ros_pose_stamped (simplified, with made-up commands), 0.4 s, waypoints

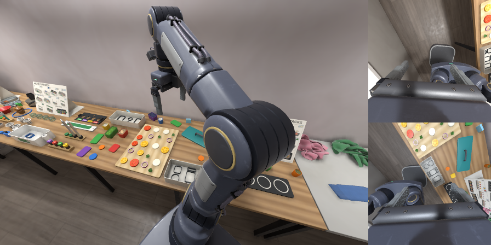R 301 -328 1293, 0 0 -100, 0 -100 0, 110. L 335 271 1249, 0 0 -100, 0 -100 0, 110. Base. Head -50 42. Camera 26 -65 1538, 48 -57 -66, -77 -64 0
right_pose: {position: {x: 0.3015, y: -0.3275, z: 1.2932}, orientation: {x: -1.000, y: 0.000, z: 0.001, w: 0.000}}
right_gripper: {position: 0.1100}
left_pose: {position: {x: 0.3346, y: 0.2710, z: 1.2487}, orientation: {x: 1.000, y: 0.000, z: 0.000, w: 0.000}}
left_gripper: {position: 0.1100}
base: {forward: 0.0000, left: 0.0000, turn_left: 0.000}
head: {pan: -0.876, tilt: 0.726}

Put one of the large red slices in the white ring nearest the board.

right_pose: {position: {x: 0.3022, y: -0.3269, z: 1.2932}, orientation: {x: -1.000, y: 0.000, z: 0.000, w: 0.000}}
left_pose: {position: {x: 0.3354, y: 0.2714, z: 1.2484}, orientation: {x: 1.000, y: 0.000, z: 0.000, w: 0.000}}
base: {forward: 0.0779, left: 0.0163, turn_left: 0.018}
